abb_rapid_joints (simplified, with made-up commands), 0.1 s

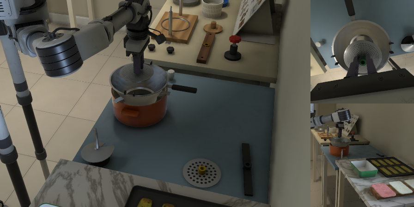R joints 72 106 -81 134 108 -85 84, 575 -16 190, 0 0 -100, -37 -93 0, 21. Torso joints 629. Base. Camera 529 -1112 905, 7 78 -62, 100 -9 0
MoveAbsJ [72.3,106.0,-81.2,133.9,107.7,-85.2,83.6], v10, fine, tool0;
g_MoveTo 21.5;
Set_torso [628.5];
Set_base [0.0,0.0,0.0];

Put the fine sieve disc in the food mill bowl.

MoveAbsJ [71.4,104.4,-85.0,133.9,104.0,-83.7,83.8], v200, fine, tool0;
g_MoveTo 0.4;
Set_base [-0.1,0.1,0.0];
